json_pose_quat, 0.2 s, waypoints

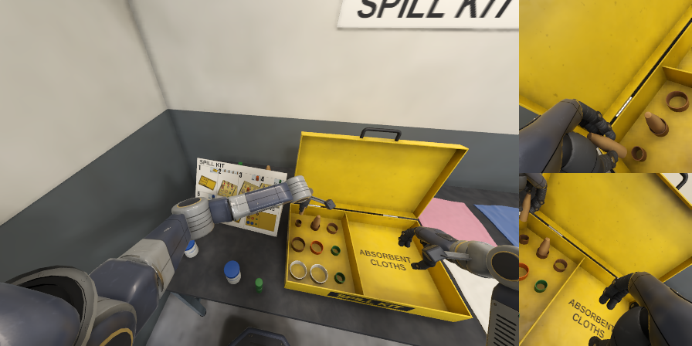R 398 -372 252, 0 0 -100, 100 0 0, 46, tips 14 16 124, 24 77 126, 7 77 126, -10 40 66, -22 39 60. L 581 -87 162, 0 0 -100, -94 34 1, 11, tips 15 -33 124, 24 -60 126, 6 -58 125, -10 -43 56, -22 -41 51. Base. Head 10 42. Camera 116 13 754, 73 13 -67, 18 -98 0
{"right": {"position": [0.398, -0.372, 0.252], "rotation": [0.001, -0.706, -0.708, -0.001], "gripper": 0.046, "thumb": [0.014, 0.016, 0.124], "index": [0.024, 0.077, 0.126], "middle": [0.007, 0.077, 0.126], "ring": [-0.010, 0.040, 0.066], "little": [-0.022, 0.039, 0.060]}, "left": {"position": [0.581, -0.087, 0.162], "rotation": [0.000, 0.576, -0.817, -0.003], "gripper": 0.011, "thumb": [0.015, -0.033, 0.124], "index": [0.024, -0.060, 0.126], "middle": [0.006, -0.058, 0.125], "ring": [-0.010, -0.043, 0.056], "little": [-0.022, -0.041, 0.051]}, "base": [0.000, 0.000, 0.000], "head": [0.176, 0.735]}

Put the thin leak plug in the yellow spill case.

{"right": {"position": [0.398, -0.372, 0.253], "thumb": [0.014, 0.017, 0.124]}, "left": {"position": [0.591, -0.092, 0.128], "rotation": [-0.002, 0.578, -0.816, 0.001], "gripper": 0.000, "thumb": [0.016, -0.045, 0.120], "index": [0.022, -0.053, 0.123], "middle": [0.006, -0.054, 0.123], "little": [-0.021, -0.042, 0.051]}}
